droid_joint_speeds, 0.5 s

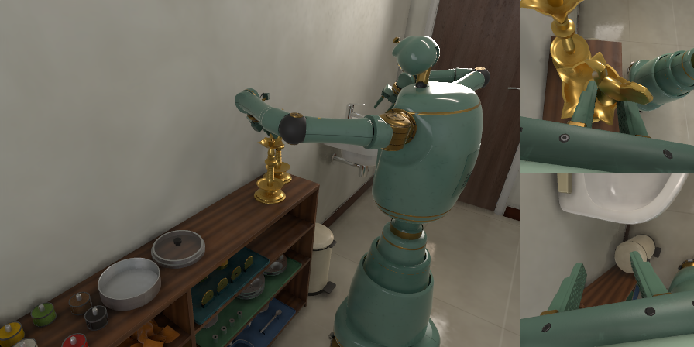R joints 70 115 -66 130 -111 65 73, 358 -482 1076, 50 -2 -86, -81 -37 -46, 56. L joints 103 53 -94 79 -77 97 -104, 522 241 1104, -9 -63 -77, -99 14 0, 25. Torso joints 348. Base. Camera -288 1341 1621, 55 -70 -45, -78 -63 2

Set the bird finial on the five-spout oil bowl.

[0.00, 0.00, 0.00, 0.00, 0.00, 0.00, 0.00, 0.49, -0.07, -0.12, 0.00, -0.12, 0.01, -0.05, -0.01, 0.86, 0.000, 0.000, 0.000, 0.000]
